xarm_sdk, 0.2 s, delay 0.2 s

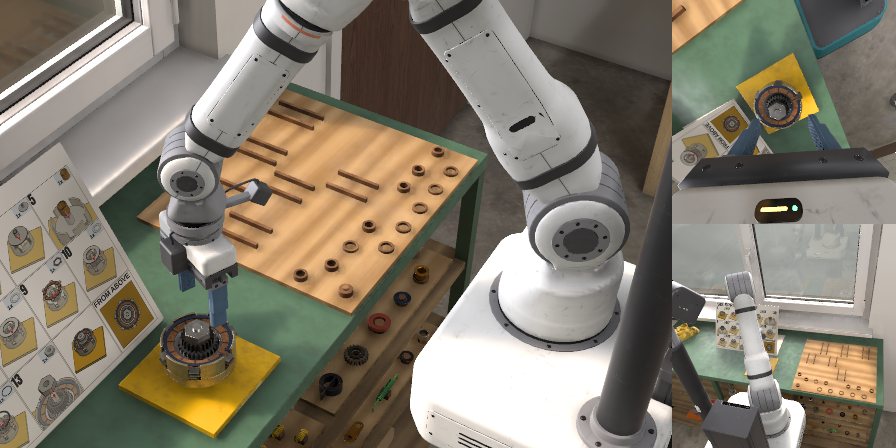R 457 212 161, 0 0 -100, -92 40 0, 68. Base. Camera -191 1011 1192, 37 -65 -66, -86 -51 2
arm.set_servo_cartesian([456.7, 211.7, 160.8, -179.8, 0.0, -113.3])
arm.set_gripper_position(526)
base.move(0.0, 0.0, 0.0)

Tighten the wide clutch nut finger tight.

arm.set_servo_cartesian([427.0, 212.1, 193.8, -179.9, -0.1, -113.3])
arm.set_gripper_position(544)
